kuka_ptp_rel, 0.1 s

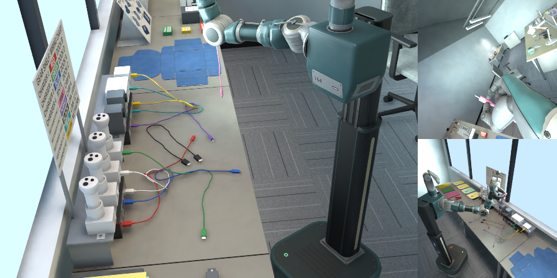R joints 59 66 26 87 -81 -98 100, 59 -707 718, -41 -90 -16, -91 42 0, 1, tips 17 34 106, 19 55 108, 7 45 62, -10 43 55, -22 42 51. Torso joints 734. Base. Camera 1168 1008 1168, -43 -70 -57, -83 55 -5

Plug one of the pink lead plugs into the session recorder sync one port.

PTP_REL {A1 0.54, A2 -3.11, A3 0.02, A4 4.47, A5 -2.00, A6 1.07, A7 -3.00}
GRIP(0.1)
SET_torso({t1 1.6})
